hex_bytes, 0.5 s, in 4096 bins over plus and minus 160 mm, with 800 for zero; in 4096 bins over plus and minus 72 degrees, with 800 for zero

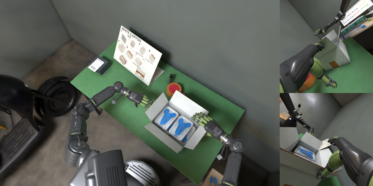R 268 1085 335, -50 72 48, -51 -69 51, 96, tips 15 -21 118, 21 115 119, 4 116 120, -13 116 116, -28 113 96. L -53 1178 496, 50 81 -30, -70 59 40, 96, tips 15 25 115, 21 -120 116, 4 -119 118, -12 -120 114, -28 -114 95. Base. Camera 1311, -6 89 46, 100 7 0

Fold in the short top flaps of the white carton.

82E9FB9749497FA80700080C8087FE80080080080080080080080080080080080084961282778F7FC802000800800800800800800800800800800800800800800800800800800
